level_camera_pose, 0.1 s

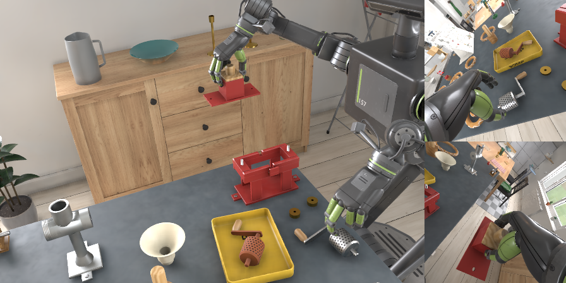R 7 554 1135, -1 100 0, -94 0 -35, 52, tips 15 11 124, 24 78 125, 7 79 125, -10 43 56, -22 42 51. L 240 684 654, -1 100 0, 88 1 47, 62, tips 15 -8 124, 24 -85 126, 6 -85 125, -10 -40 66, -21 -39 60. Base. Camera 779, -5 56 82, 100 8 0
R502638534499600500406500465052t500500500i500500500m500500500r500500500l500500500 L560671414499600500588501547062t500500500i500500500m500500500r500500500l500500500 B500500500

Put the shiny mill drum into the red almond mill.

R502638534499600500406500465038t502531494i499485498m500485495 L560675414499600500589501545062i500499500l500499500
